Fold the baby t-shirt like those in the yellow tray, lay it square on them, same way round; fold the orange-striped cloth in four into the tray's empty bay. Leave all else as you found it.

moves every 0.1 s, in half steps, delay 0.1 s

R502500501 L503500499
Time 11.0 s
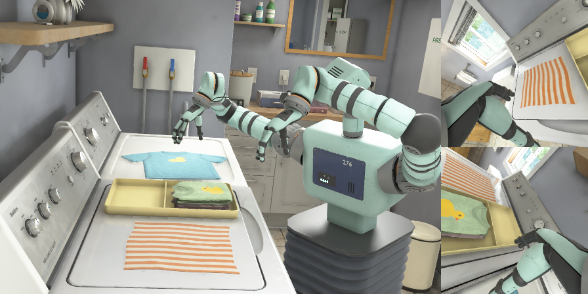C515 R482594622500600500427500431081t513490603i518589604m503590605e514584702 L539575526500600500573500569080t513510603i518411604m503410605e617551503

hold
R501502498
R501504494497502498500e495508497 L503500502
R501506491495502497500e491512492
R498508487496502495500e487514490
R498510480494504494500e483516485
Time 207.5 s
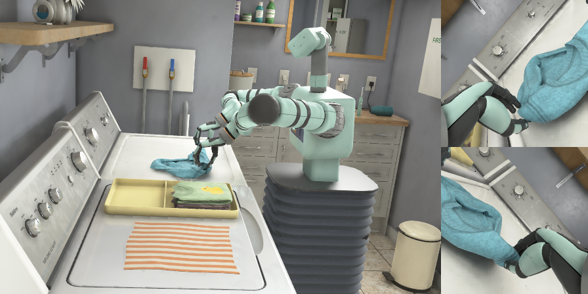C515 R490621706479598497403479486000t513533604i517546605m503545604e521585786 L495622647486599499599514504023t512478604i518443605m503443605e536557579

L502500501500500496500t500507500i500494500m500493500
L500500500500500496500t500502500i500499500m500498500
L500502500500500496500t501507500i500494500m500494500
L502502501500500496500t501507500i500493500m500493500
L502500501500500496500
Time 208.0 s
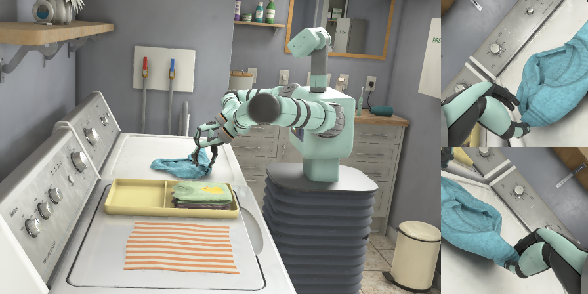C515 R490621706479598497403479486000t513533604i517546605m503545604e521585786 L495622647490600500599510504035t512485604i518437605m503436605e536556579

L499500502499500497500
L500502500499500497500
hold
L503500499
hold
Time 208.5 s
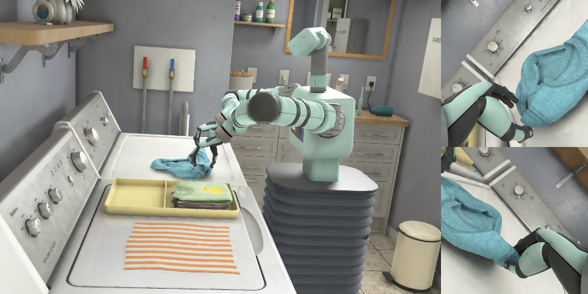C515 R490621706479598497403479486000t513533604i517546605m503545604e521585786 L495622648493600500600507504047t513490604i518431605m503430605e536556579

L502498501
L503496507
L502494513500502500500
L502492520500504500500
L501492524499506497500
L501496529499506497500
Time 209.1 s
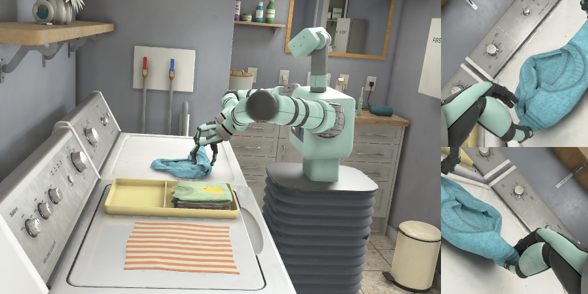C515 R490621706479598497403479486000t513533604i517546605m503545604e521585786 L495621651494600500600506502047t513490604i518431605m503430605e534555581

L502502534501506498500
L501510533501508498500
L499516528499508497500
L500520519500504496500
L501522510500502496500
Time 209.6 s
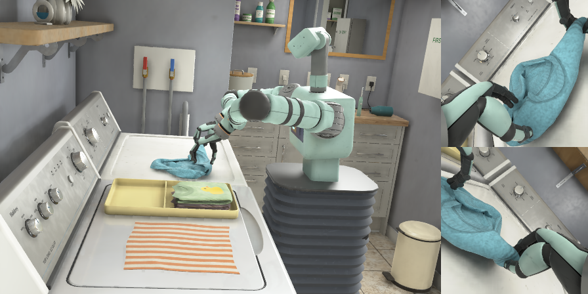C515 R490621706479598497403479486000t513533604i517546605m503545604e521585786 L494623659497600500600503495047t513490604i518431605m503430605e530557587

L500520504500500496500
L499516502
hold
L503502499
L503500499500500500500
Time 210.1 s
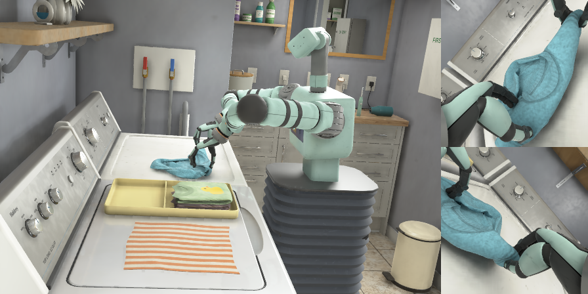C515 R490621706479598497403479486000t513533604i517546605m503545604e521585786 L494627660499600500600501495047t513490604i518431605m503430605e528560589

hold
Lt500498500i500501500
Lt500496500i500502500m500501500
L503502499t500490499i500506500m500503500
L503504499499500497500t501484498i500510499m500506499
Lt501484497i500511498m500507499
L502502501t501487497i500510498m500507499
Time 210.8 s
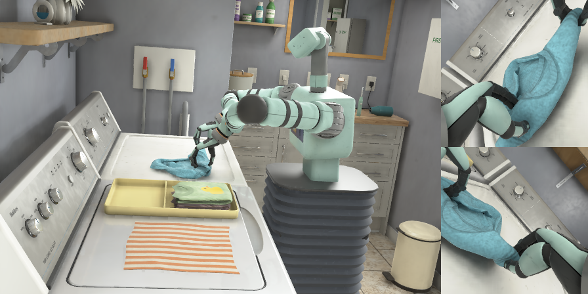C515 R490621706479598497403479486000t513533604i517546605m503545604e521585786 L494627660501600500600499495029t514478603i518439605m503435605e528560589

Lt500491498i500507499m500507500
Lt500493499i500506500m500506500
L501502498501500498500t500495499i500505499m500505499
Lt500495499i499505499m500505499
L502502501t500495499i499505499m500504500
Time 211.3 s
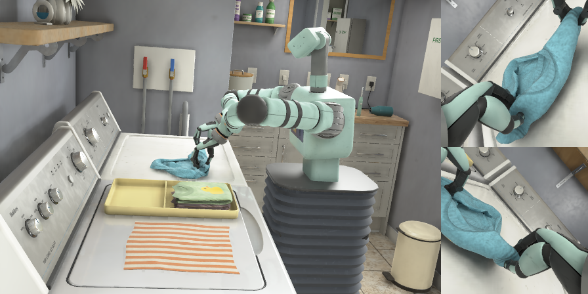C515 R490621706479598497403479486000t513533604i517546605m503545604e521585786 L494628660502600500600498495007t514466601i518449603m503444604e528560589

L502502501498500499500m500503500
Lt500495499i500504499m500504500
Li500505498
L504500500501500498500t500494498m500504499
Lt500494498i500506499
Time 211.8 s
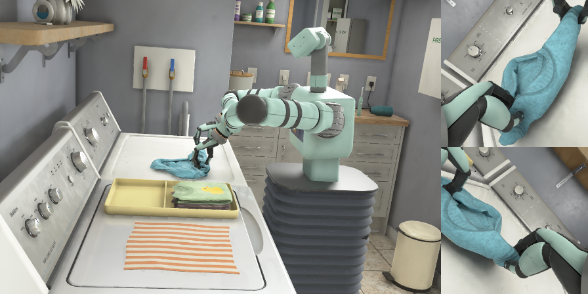C515 R490621706479598497403479486000t513533604i517546605m503545604e521585786 L494628660503600499600497495002t514464601i517451603m503448604e528560589

hold
L503502499t500493498m500503499
L504502500i500507497
L504500500t500492497m501504499
Li500508497
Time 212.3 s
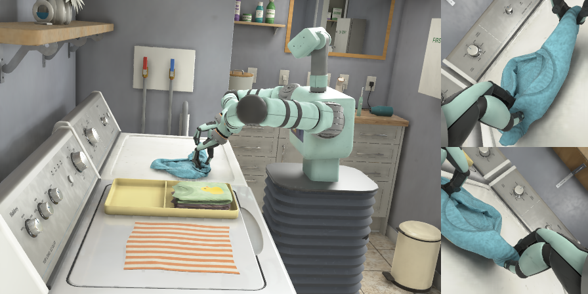C515 R490621706479598497403479486000t513533604i517546605m503545604e521585786 L495628660503600500600497495001t514464602i517451604m503450604e528560589

hold
Lt500492497
hold
Lt500491497
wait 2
R500496500 L503490499501500503500m500503499
R500492500 L502480497500500507500i499509497
R499486497499498497500 L500468496499498509500
R498478496 L499458494500498512500
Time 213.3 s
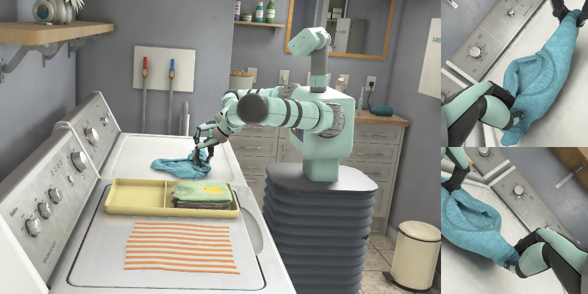C515 R490620706479598497403479486000t513533604i517546605m503545604e521584786 L494626660501600500600499496000t514464602i518451604m504451604e529559588

R495472497501498498500 L497452493500498512500t500491496e510466495
R492470497501498498500 L495450492501498510500e512466496
R489466495501498498500 L490450494500500507500e512470491
R484464495499498497500 L485450493500500504500
R480462495499498497500 L480452495501498503500
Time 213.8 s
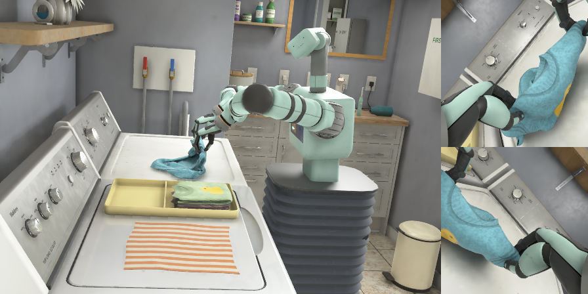C515 R487613705482598497403482484000t513533604i517546605m503545604e520578785 L492613658491600500600509497000t514464602i518451605m504452604e532550587

R476458497501498498500 L475452494500498504500
R473456498501498498500 L472452496
R470452495499498497500 L469456497500500504500
R469452497501498498500 L469458497
R471456498501498498500 L469462497500498504500
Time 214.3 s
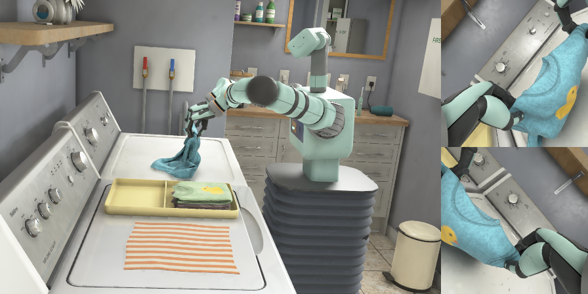C515 R480601704485599497403485482000t513533604i517546605m503545604e518571783 L485599657488599500599512498000t514464602i518451605m504452604e534544586

R476466497 L476472497
R483476497 L482482498501500503500
R494486499 L491490499
hold
hold
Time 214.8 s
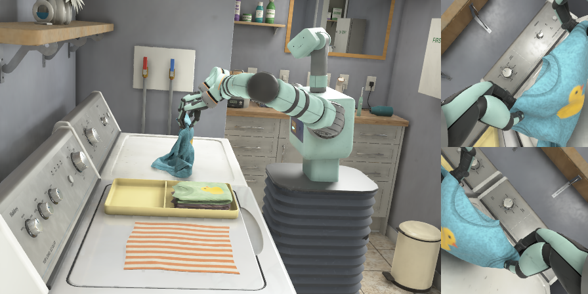C515 R474592703486599497403486481000t513533604i517546605m503545604e517567781 L478592656486599500599514498000t514464602i518451605m504452604e535543587

hold
hold
hold
hold
hold
